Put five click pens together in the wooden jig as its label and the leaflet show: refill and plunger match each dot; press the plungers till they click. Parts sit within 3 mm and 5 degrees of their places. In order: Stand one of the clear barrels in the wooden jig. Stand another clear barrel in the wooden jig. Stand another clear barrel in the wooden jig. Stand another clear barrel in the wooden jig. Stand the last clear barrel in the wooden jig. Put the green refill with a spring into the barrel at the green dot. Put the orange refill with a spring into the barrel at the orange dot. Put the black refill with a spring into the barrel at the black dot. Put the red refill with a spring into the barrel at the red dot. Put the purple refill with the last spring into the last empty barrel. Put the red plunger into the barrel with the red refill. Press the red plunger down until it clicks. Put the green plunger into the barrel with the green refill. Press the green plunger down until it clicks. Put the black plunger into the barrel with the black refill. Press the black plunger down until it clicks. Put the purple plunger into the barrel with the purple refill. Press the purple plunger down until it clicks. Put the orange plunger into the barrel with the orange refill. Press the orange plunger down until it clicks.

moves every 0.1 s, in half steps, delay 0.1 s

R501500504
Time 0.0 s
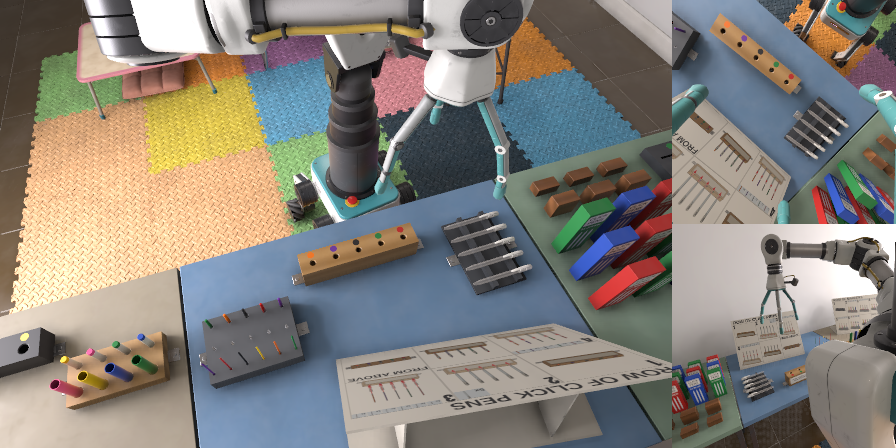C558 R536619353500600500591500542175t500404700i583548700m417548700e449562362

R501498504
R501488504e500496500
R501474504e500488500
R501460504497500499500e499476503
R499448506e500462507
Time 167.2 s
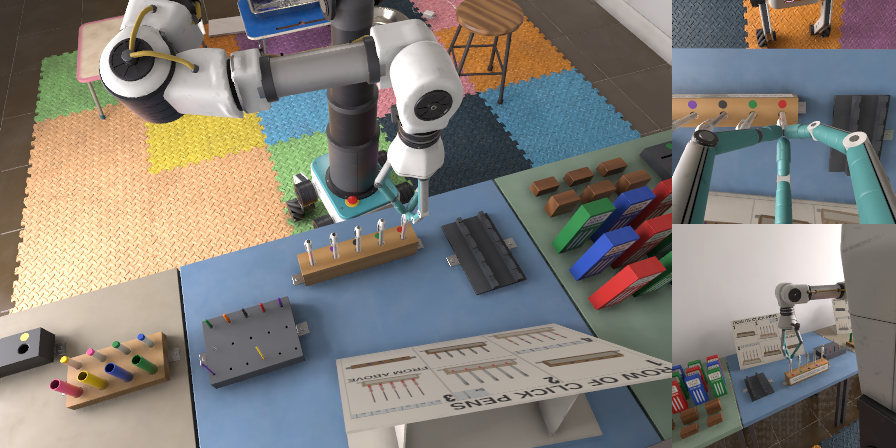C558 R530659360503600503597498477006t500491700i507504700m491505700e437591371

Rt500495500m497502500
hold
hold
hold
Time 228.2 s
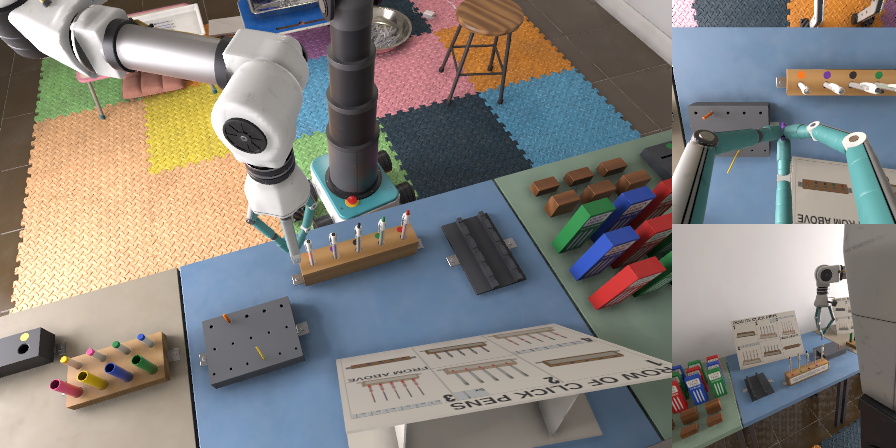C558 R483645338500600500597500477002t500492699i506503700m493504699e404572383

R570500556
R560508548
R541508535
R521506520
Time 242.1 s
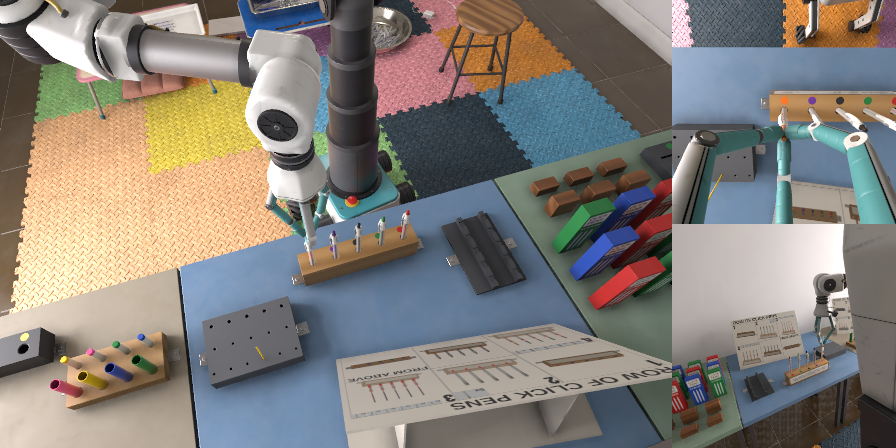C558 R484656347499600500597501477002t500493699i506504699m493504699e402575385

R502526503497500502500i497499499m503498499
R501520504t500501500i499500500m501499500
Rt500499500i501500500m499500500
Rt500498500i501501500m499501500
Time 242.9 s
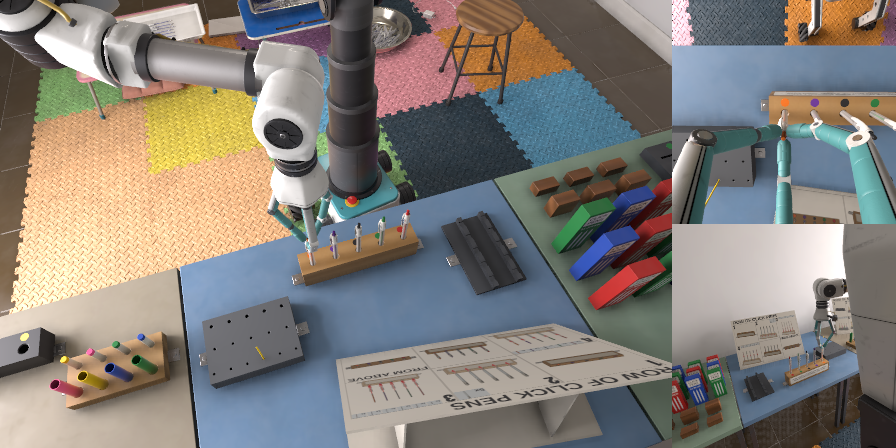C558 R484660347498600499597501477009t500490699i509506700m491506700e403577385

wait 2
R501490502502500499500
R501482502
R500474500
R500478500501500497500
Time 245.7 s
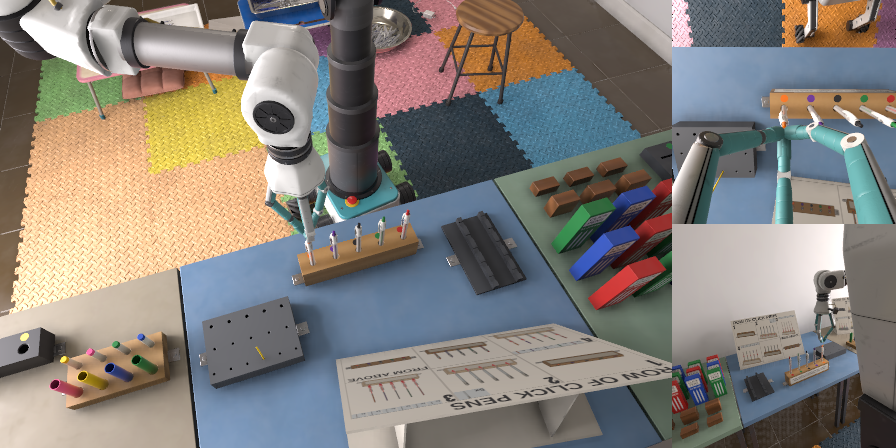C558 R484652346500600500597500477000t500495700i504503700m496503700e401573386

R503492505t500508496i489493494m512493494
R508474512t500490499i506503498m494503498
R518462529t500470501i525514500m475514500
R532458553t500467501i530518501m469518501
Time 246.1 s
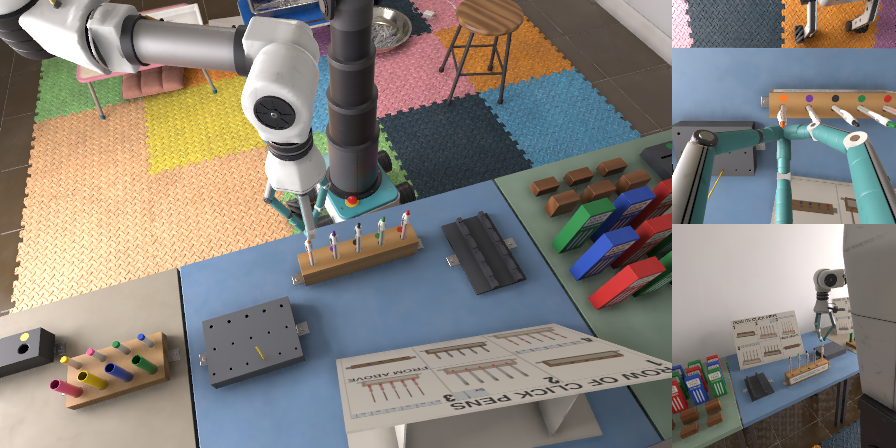C558 R485649348500600499597500477019t500482699i513507699m487507699e401572385

R543464577t500477501
R553468587t500491500
R552472586
R544478574
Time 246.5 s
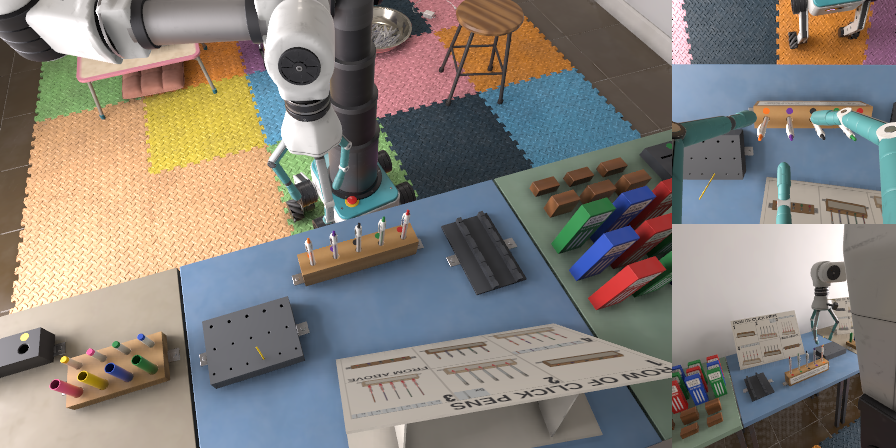C558 R493643361500600499597500477069t500459700i535520700m465521700e404573383

R533484555
Ri501500500
hold
hold
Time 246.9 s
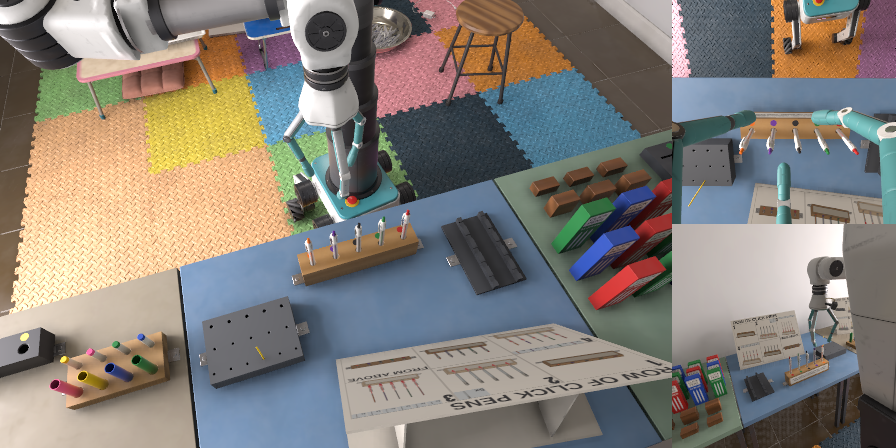C558 R497640367500600499597500477070t500459700i536520700m464521700e406574381

hold
hold
hold
hold
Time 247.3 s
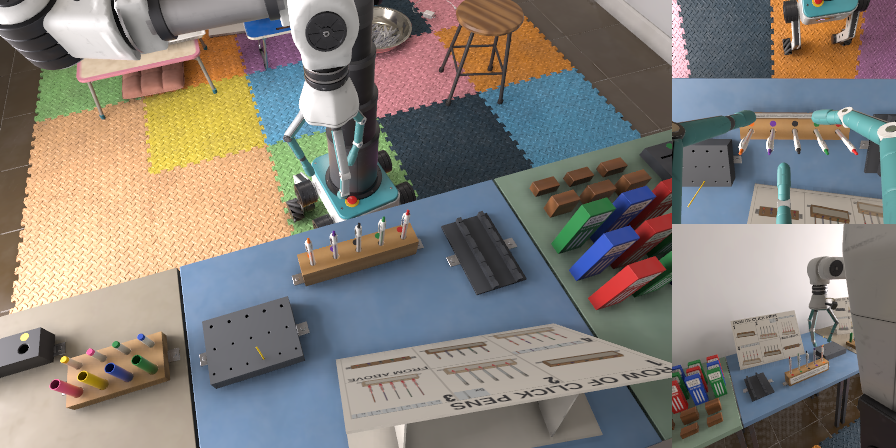C558 R497640367500600500597500477070t500459700i536520700m464521700e406574381

hold
hold
hold
hold
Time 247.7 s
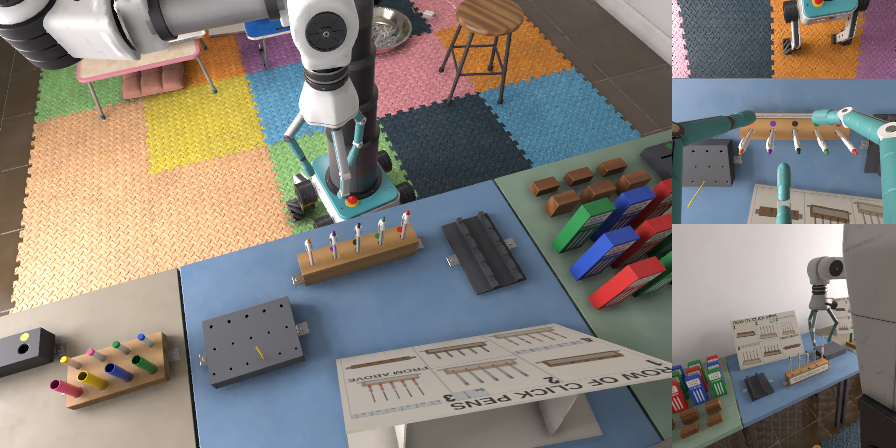C558 R497640367500600500597500477070t500459700i536520700m464521700e406574381

done
